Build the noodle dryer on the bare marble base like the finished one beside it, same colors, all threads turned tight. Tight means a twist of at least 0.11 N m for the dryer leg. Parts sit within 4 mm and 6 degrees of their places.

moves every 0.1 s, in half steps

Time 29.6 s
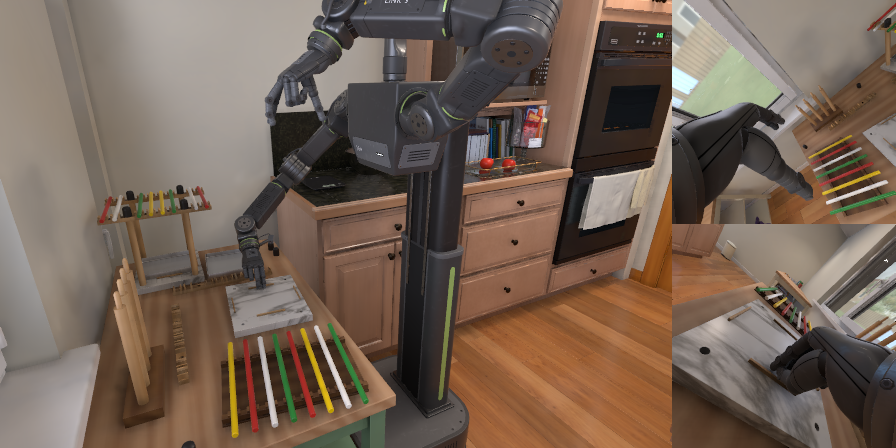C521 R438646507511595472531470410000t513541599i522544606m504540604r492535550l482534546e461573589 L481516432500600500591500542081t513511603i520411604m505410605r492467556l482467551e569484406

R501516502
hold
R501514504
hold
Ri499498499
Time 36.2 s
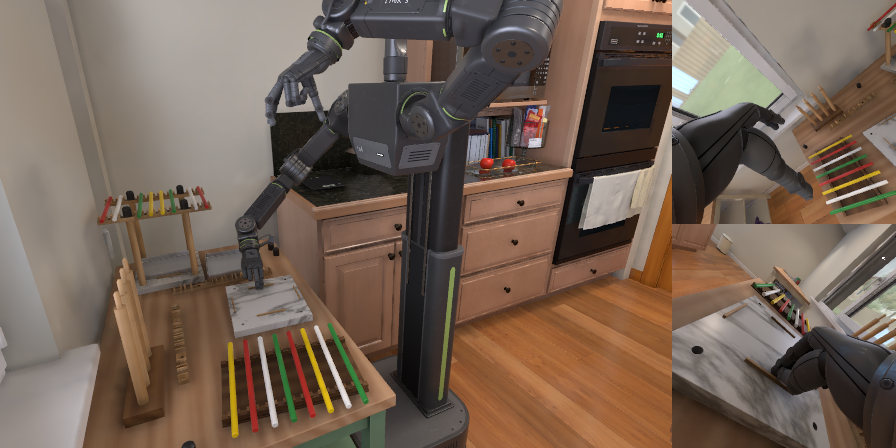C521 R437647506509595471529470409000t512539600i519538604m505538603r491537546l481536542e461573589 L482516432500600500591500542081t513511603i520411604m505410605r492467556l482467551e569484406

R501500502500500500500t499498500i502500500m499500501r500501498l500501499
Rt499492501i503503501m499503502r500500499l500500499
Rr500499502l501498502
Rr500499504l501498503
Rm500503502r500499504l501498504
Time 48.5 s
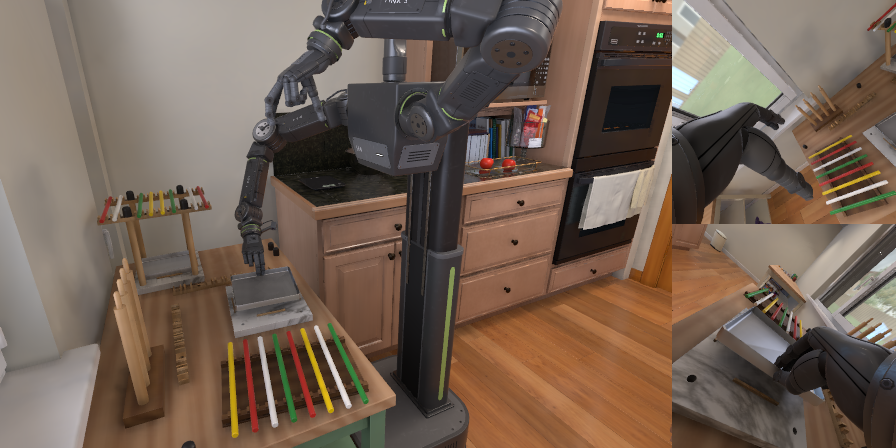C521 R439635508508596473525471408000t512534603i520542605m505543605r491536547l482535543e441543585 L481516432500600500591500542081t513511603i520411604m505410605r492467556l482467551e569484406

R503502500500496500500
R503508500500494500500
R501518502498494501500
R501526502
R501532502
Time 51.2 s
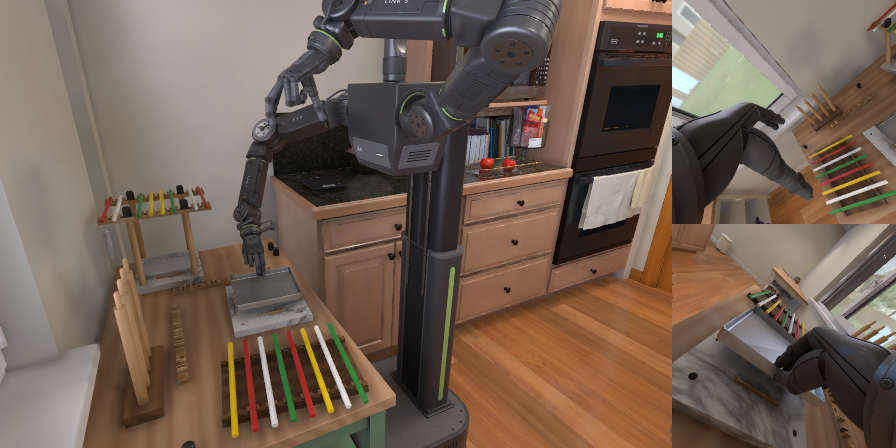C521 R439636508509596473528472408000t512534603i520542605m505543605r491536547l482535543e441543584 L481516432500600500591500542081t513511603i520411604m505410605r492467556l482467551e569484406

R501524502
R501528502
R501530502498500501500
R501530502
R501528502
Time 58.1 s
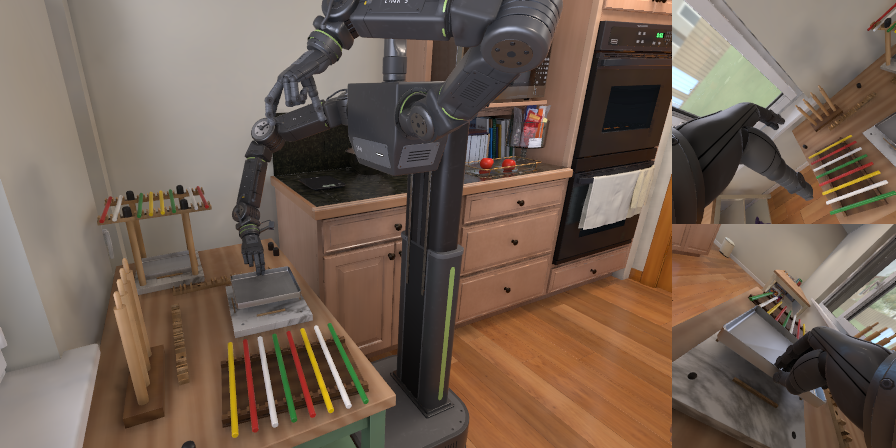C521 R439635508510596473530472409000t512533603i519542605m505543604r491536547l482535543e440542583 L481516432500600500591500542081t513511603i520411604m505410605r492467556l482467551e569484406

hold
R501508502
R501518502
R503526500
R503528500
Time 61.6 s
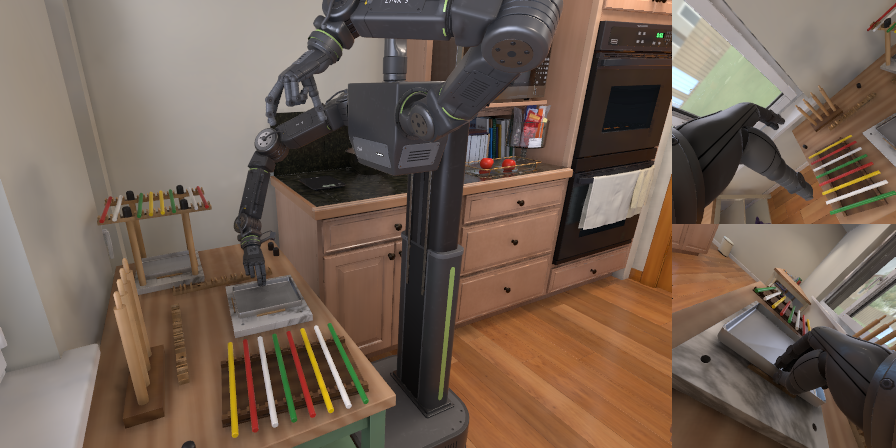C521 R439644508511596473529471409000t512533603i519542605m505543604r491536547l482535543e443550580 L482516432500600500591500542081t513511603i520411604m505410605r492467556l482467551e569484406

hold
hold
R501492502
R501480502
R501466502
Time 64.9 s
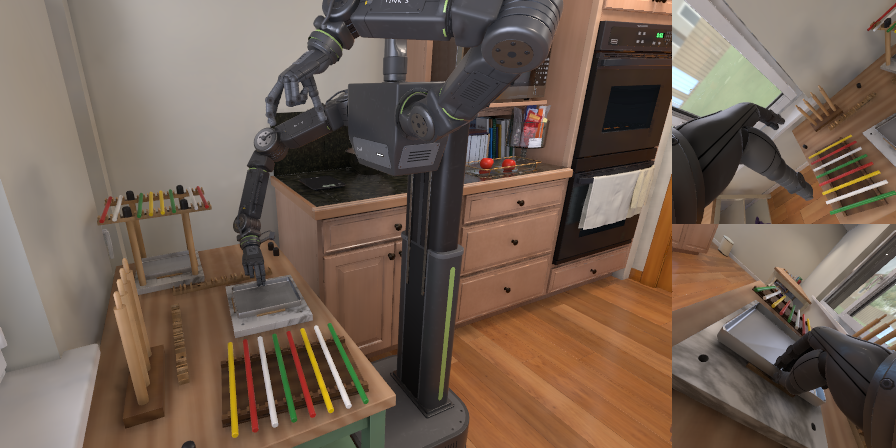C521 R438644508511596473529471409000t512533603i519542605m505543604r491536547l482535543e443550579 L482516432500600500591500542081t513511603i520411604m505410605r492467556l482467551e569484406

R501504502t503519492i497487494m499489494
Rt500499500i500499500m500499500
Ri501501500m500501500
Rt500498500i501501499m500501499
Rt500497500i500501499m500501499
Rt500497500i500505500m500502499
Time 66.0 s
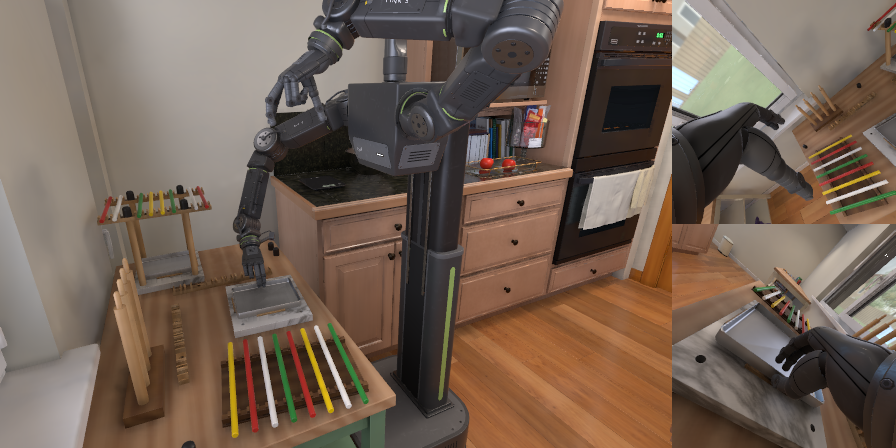C521 R438644507511596473529471409015t513528603i520557606m505554605r491534552l481533548e442550579 L482516432500600500591500542081t513511603i520411604m505410605r492467556l482467551e569484406

R502480506t500484503r500500502l501500501
R498452510500506500500t500494501l501500501
R491424518503516500500t500505500r500500502
R483400533504530502500t500508499l500500501
R472384547507542502500t500507499r500500501l500500501
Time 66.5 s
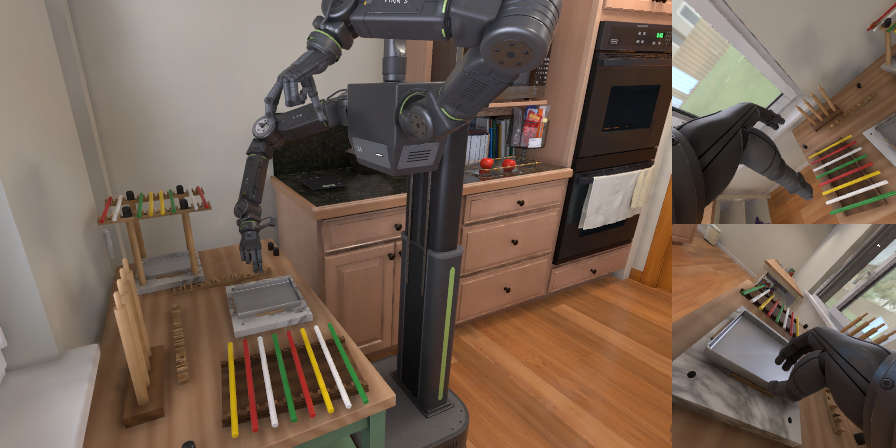C521 R436631511507596474518473405021t513521605i520555605m505555605r491534555l482533549e441540587 L481516432500600500591500542081t513511603i520411604m505410605r492467556l482467551e569484406

R464374562508552501500r500500501
R459372569507560499500
R456374572509566498500
R454376573509570498500
R451378573510574497500
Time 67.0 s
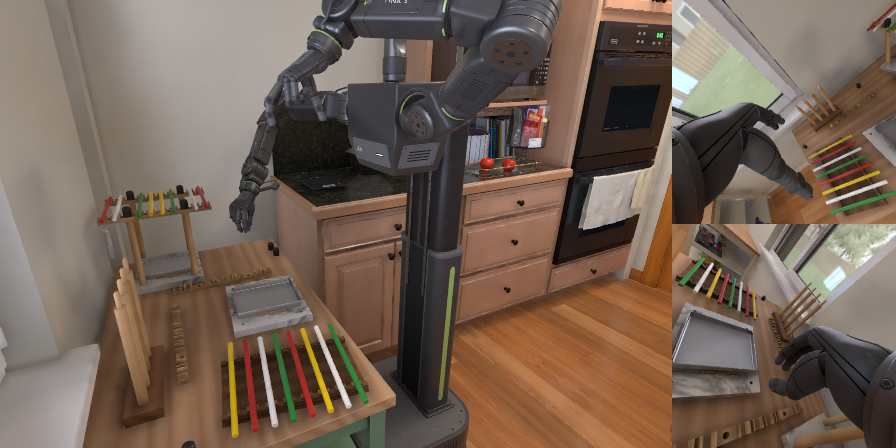C521 R426603526496598480472480406018t513524604i520555605m505555605r491534555l482533550e448520610 L481516432500600500591500542081t513511603i520411604m505410605r492467556l482467551e569484406

R450378574510576497500e567444582
R450380574512578495500e573482580
R452380577512578492500e573512574
R452380577511578491500e560524559
R451378578509576489500e542518538
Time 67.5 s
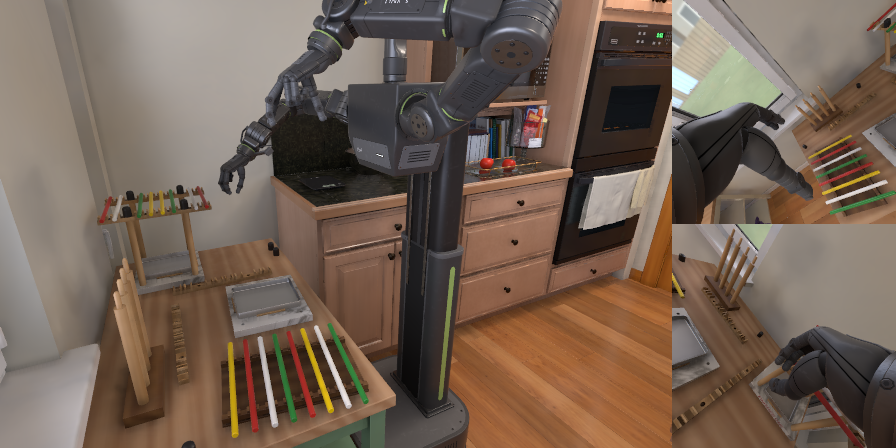C521 R415577543492599491424488436018t513524604i520555605m505555605r491534555l482533550e464515627 L481516432500600500591500542081t513511603i520411604m505410605r492467556l482467551e569484406

R449378580508576491500e527504522
R447378579508574491500
R445378578506570492500
R445380578505566490500
R447384579504560492500
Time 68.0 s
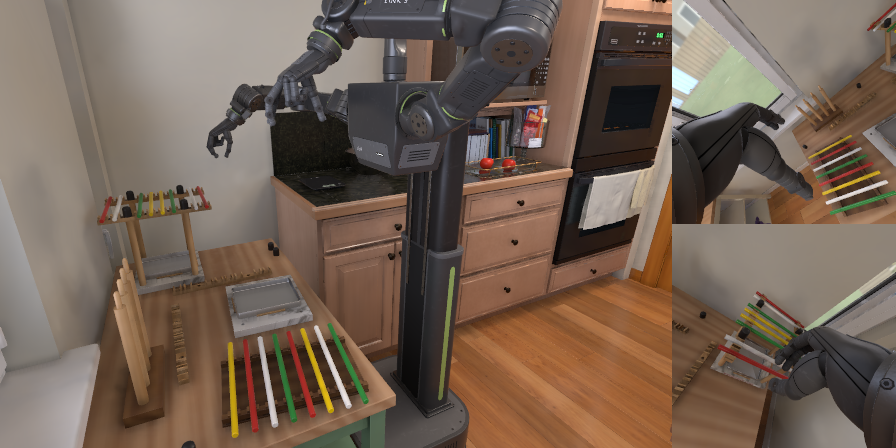C521 R403551560497600499401497484018t513524604i520555605m505555605r491534555l482533550e467514630 L481516432500600500591500542081t513511603i520411604m505410605r492467556l482467551e569483406

R448392578502552493500e488466486
R453414568502538496500e492464488
R460444558503524497500
R471472540502512499500
R485488523
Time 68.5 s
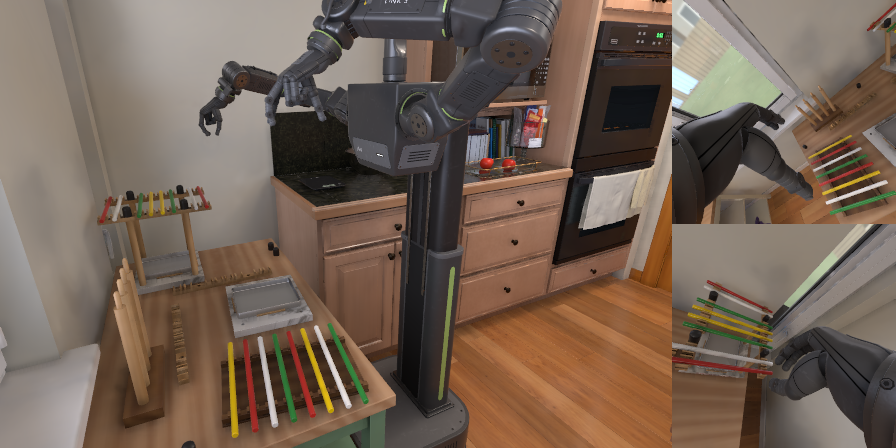C521 R394537573501600500400501506018t513524604i520555605m505555605r491534555l482533550e466509629 L481516432500600500591500542081t513511603i520411604m505410605r492467556l482467551e569484406

hold
hold
hold
hold
B500500497
B499502490
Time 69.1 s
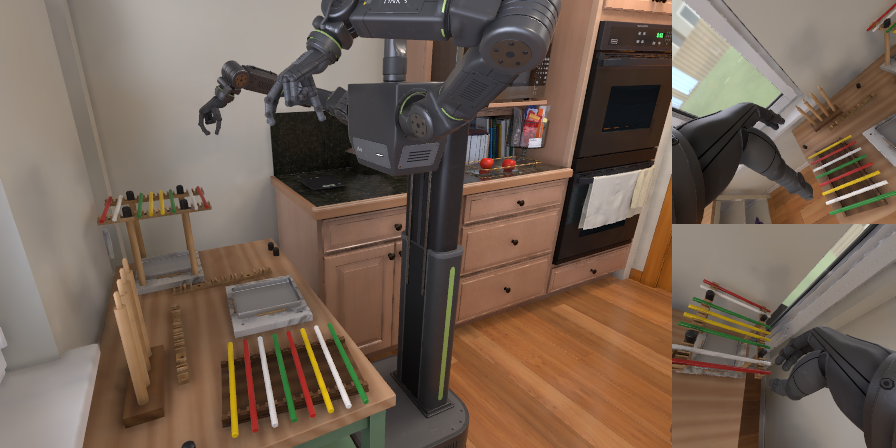C521 R394537574500600500400500507018t513524604i520555605m505555605r491534555l482533550e467509629 L481516432500600500591500542081t513511603i520411604m505410605r492467556l482467551e569484406

B497504479
B495506467
B493508455
B492510446
B492511438
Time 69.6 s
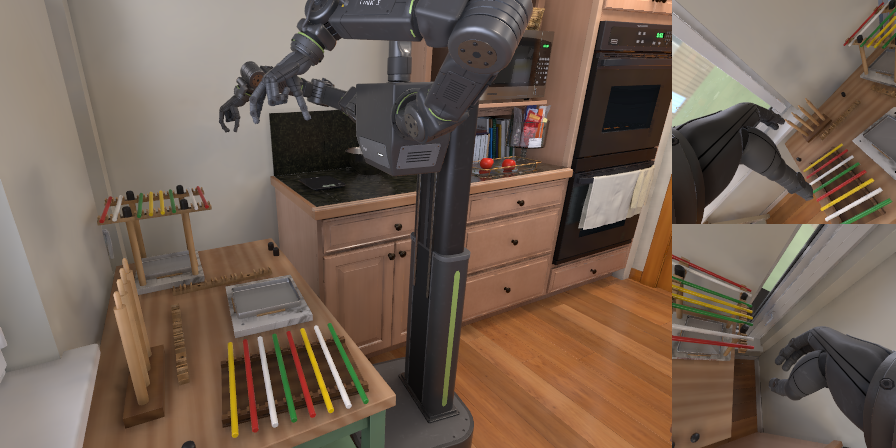C521 R407537595500600500402500522018t513524604i520555605m505555605r491534555l482533550e484509637 L472516442500600500596500527081t513511603i520411604m505410605r492467556l482467551e557484402

B491512431
B490513425
B490514421
B490515419
B489515419
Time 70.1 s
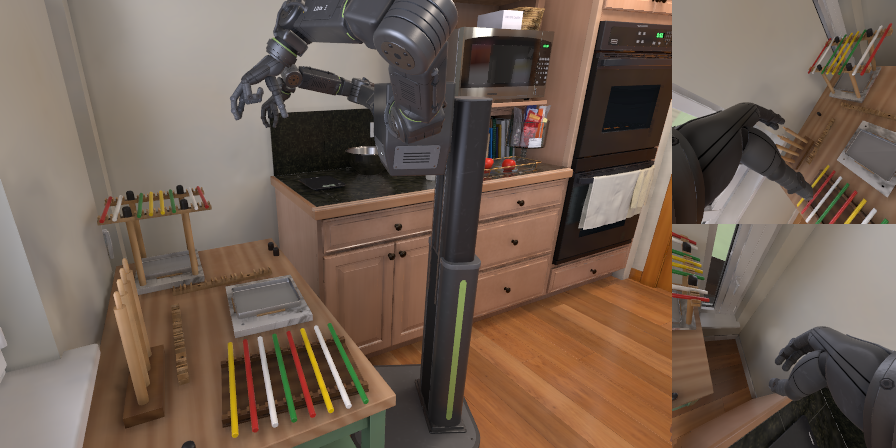C521 R435537625500600500411500545018t513524604i520555605m505555605r491534555l482533550e524509646 L459516460500600500600500502081t513511603i520411604m505410605r492467556l482467551e529484401

R503498497 B489514421
B490514424
B491513429
B491512435
B492510444
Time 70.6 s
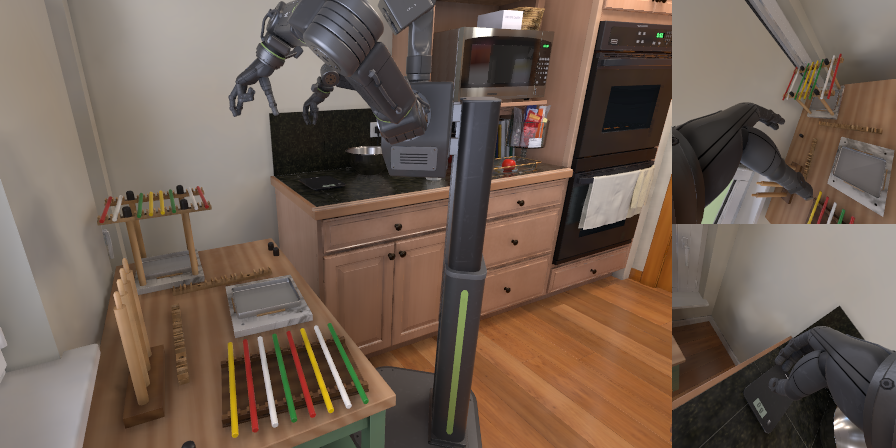C521 R476537648500600500428500569018t513524604i520555605m505555605r491534555l482533550e564509644 L451516484500600500596500473081t513511603i520411604m505410605r492467556l482467551e504484407

B494508453
B495506463
B496504474
B498502486
hold
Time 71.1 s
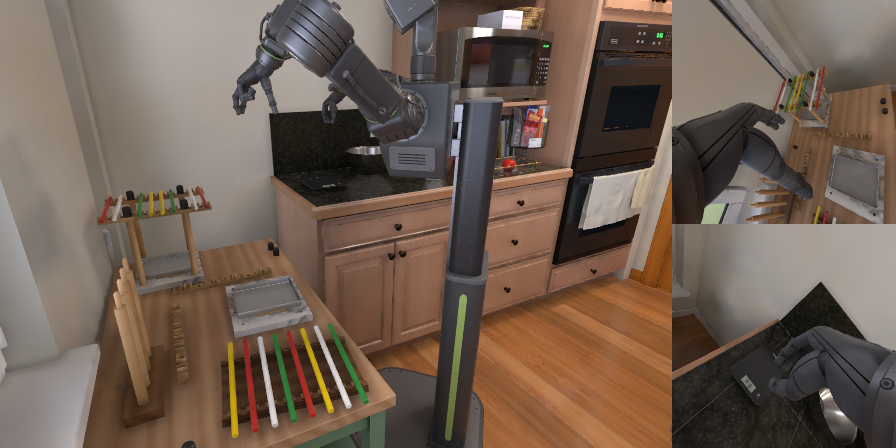C521 R492537654500600500435500576018t513524604i520555605m505555605r491534555l482533550e581509640 L451516493500600500593500464081t513511603i520411604m505410605r492467556l482467551e493484412

hold
hold
hold
hold
L493494482t500497501i500505501m500503500
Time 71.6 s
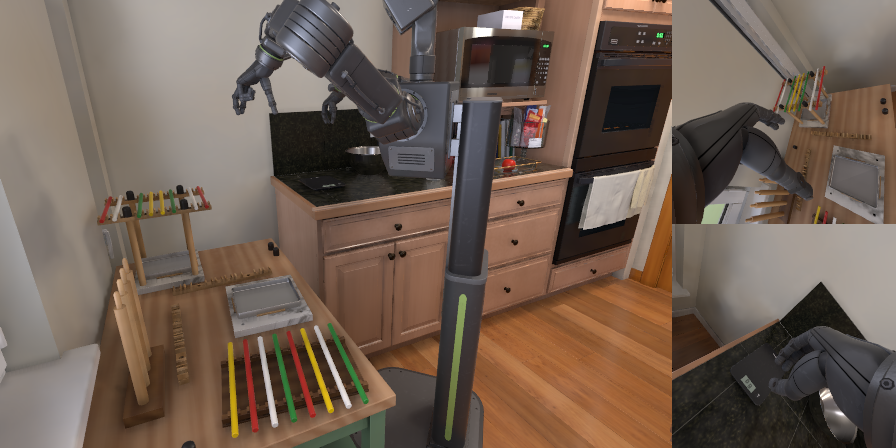C521 R491537654500600500435500576018t513524604i520555605m505555605r491534555l482533550e581509640 L450516493500600500593500464081t513511603i520411604m505411605r492467556l482467551e493484411

L476494465500498500500t500492501i500511501m500508500e493534485
L453512438500494500500t500488501i500514501m500512500
L436538415500492500500t500488500i500512500m500512500
L425564399500490500500t500489500i500511500m500512500
L421578391500490500500t500488500i500511500m500512500e509606458
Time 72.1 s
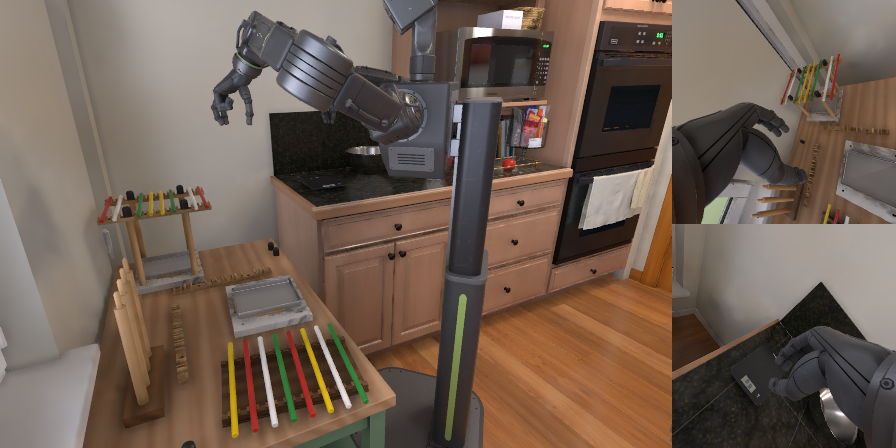C521 R491537654500600500435500576018t513524604i520555605m505555605r491534555l482533550e581509640 L438522478501600500595499468052t513494605i520431606m505428605r492467556l482467551e492497405

L421586391498488501500t500487500i500506500m500512500
L419588393498488501500t500495500i500505500m500505500
L421588394498486501500t500497500i500503500m500505500
L421590394498486501500t500498500m500502500l500500499
L421590394500486503500t501484497i499508498m500509498r500500498l500500498
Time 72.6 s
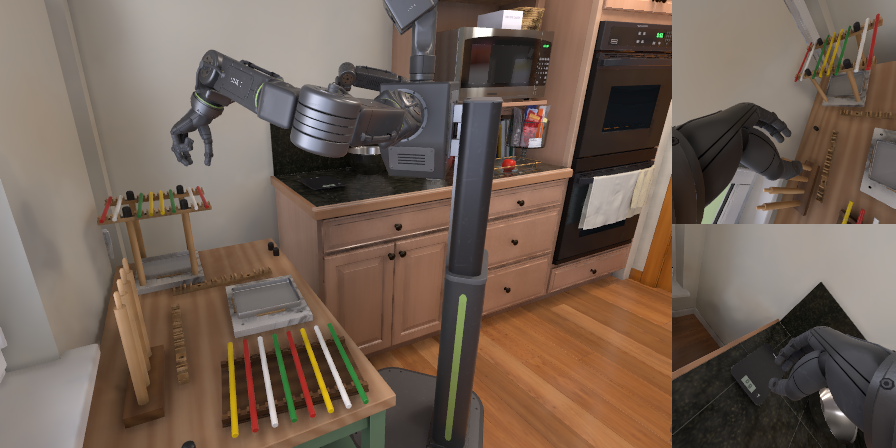C521 R491537654500600500435500576018t513524604i520555605m505555605r491534555l482533550e581509640 L420541455501600501597499477034t513484605i520438606m505438605r492467556l482467550e496514399

L421590394500486503500t500499500i500501500m500501500r500500499l500500499
L421592394500488503500t500502500
L421592394497488503500r500500501l500500501
L422594396497488503500
Re498498501 L425594399497488503500e466496518
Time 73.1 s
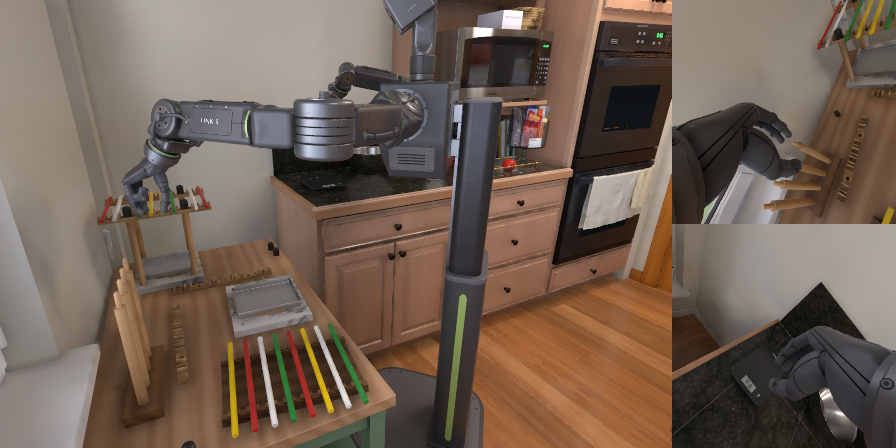C521 R491537654500600500435500576018t513524604i520555605m505555605r491534555l482533550e581509640 L403562432501600500599499486032t513483604i520439606m505439605r492467555l482467550e496517399

L430596408500490503500e457500523
L439596418500492503500
L455582441500494503500
L470564462
L487538482
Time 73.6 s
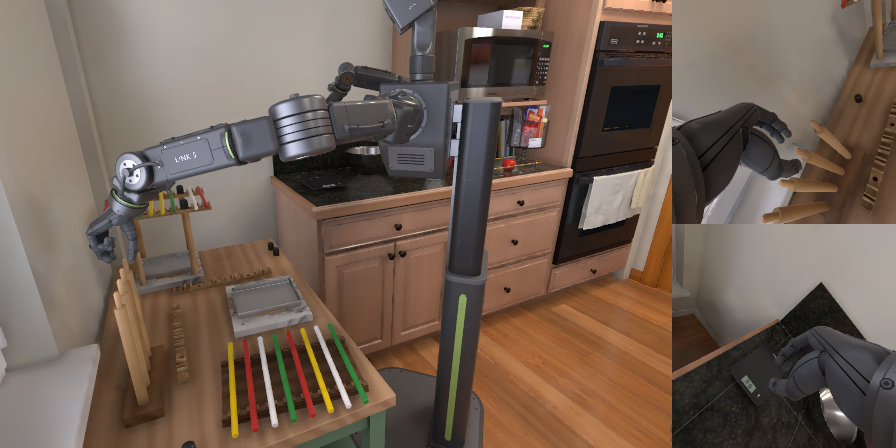C521 R491537654500600500435500576018t513524604i520555605m505555605r491534555l482533550e582509640 L392579418501600501600499490032t513483604i520439606m505439605r492467556l482467550e487518404

hold
hold
L501498502
hold
L501500502
L500510503
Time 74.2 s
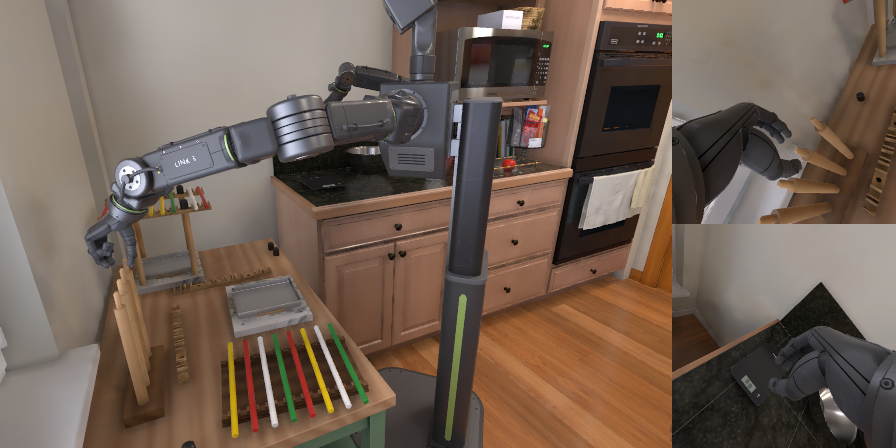C521 R491537654500600500435500576018t513524604i520555605m505555605r491534555l482533550e582509640 L391581417500600500600500491032t513483604i520439606m505439605r492467556l482467550e486518405

L501524504498498501500
L501536504
L501544502
L502548499
L502548499
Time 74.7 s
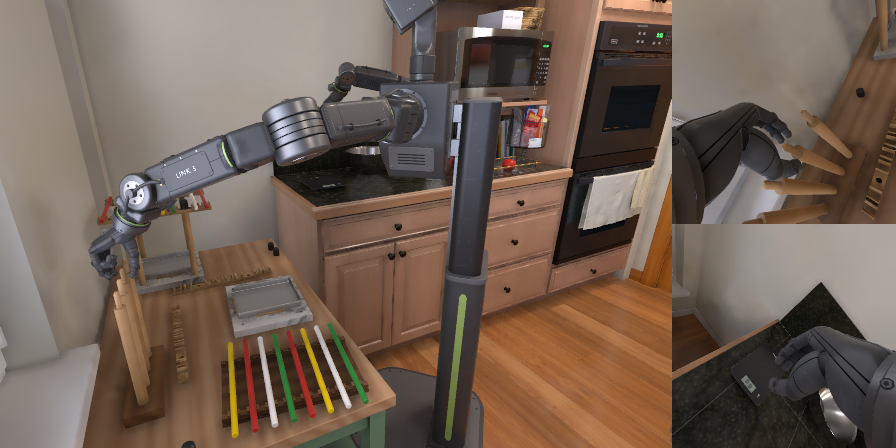C521 R491537654500600500435500576018t513524604i520555605m505555605r491534555l482533550e582509640 L391589418500600500600500492032t513483604i520439606m505439605r492467556l482467550e484520407

L503544500
L503536500
L503522500
hold
hold
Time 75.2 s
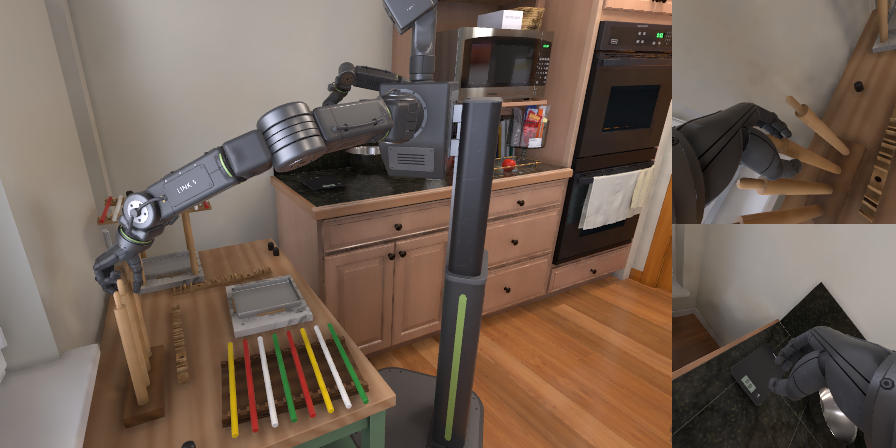C521 R491537654500600500435500576018t513524604i520555605m505555605r491534555l482533550e582509640 L391597418500600500600500492032t513483604i520439606m505439605r492467556l482467550e482522409

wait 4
L504496502
hold
hold
hold
Lt500497500i500504500m500503500
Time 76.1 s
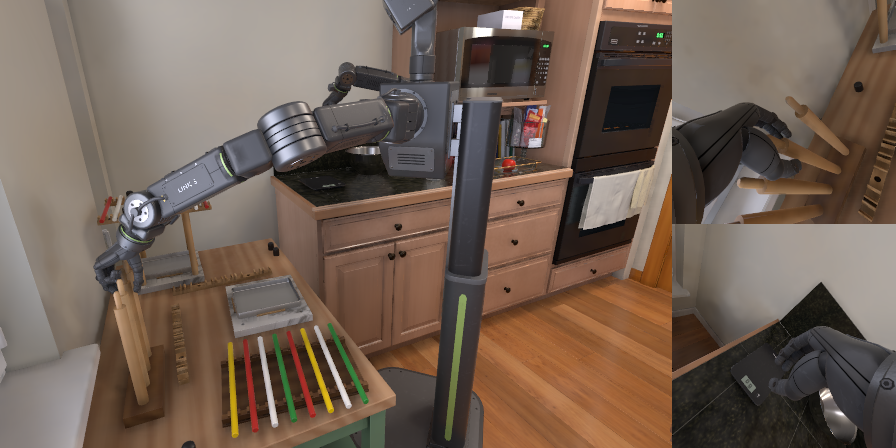C521 R491537654500600500435500576018t513524604i520555605m505555605r491534555l482533550e582509640 L391596418500600500600500492032t513483604i520439606m505439605r492467556l482467550e482522408

L503500500t500495500i500506500m500505500
Li500506500m500505500
Lt500496500i500506500m500505500
Lt500497500i500506500m500505500
Lt500497500i500506500m500505500
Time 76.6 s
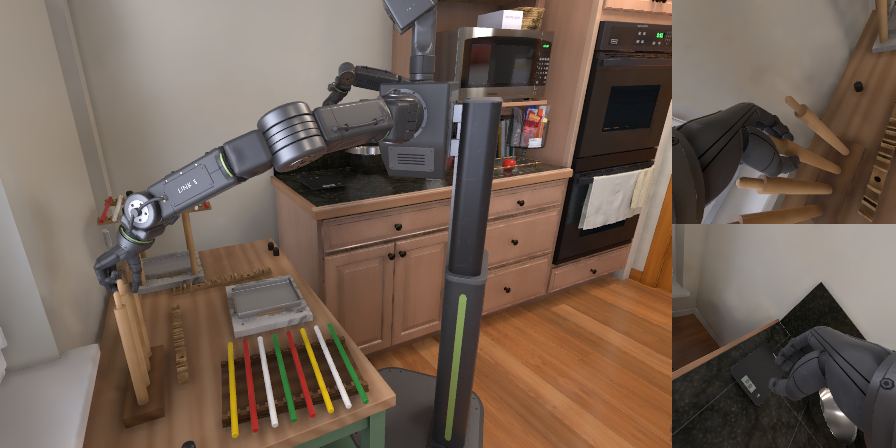C521 R491537654500600500435500576018t513524604i520555605m505555605r491534555l482533550e582509640 L391597418500600500600500492018t513477604i520447606m505446605r492467556l482467550e482522408

Lt500496500i500507500m500505500
Lt500501500i500501499m500505500
Lm500505500
L502496499t500495499i499505498m500501499
L502480499t501488497i499508498m500502498r500499498l501500499
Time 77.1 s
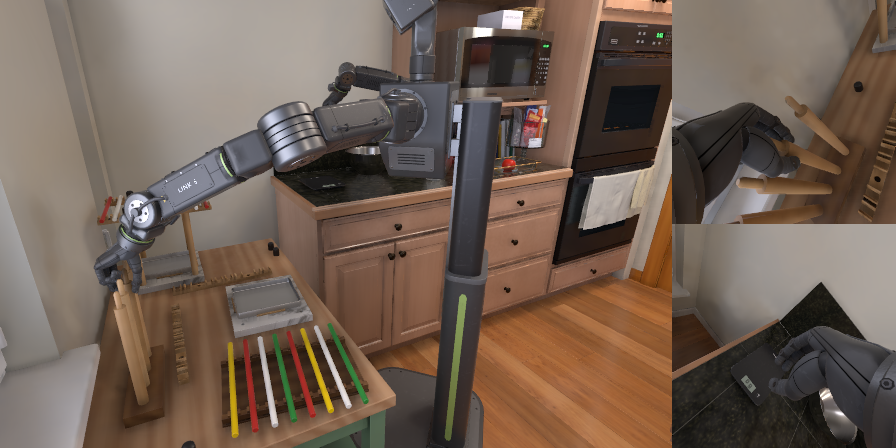C521 R491537654500600500435500576018t513524604i520555605m505555605r491534555l482533550e582509640 L391596418500600500600500492015t513479605i520450605m505451606r492467556l482467550e482522408

L503458500500502500500t501485497i499509499m500503498r500500497l501500498
L504424502500506500500t501487497i499508498m500504498
L512400508500512500500r500500498l501500498
L538398533500520500500t502487496i497510496m500505497r500500498l501500498
L570412567500526500500t503485496m499506498r500500498
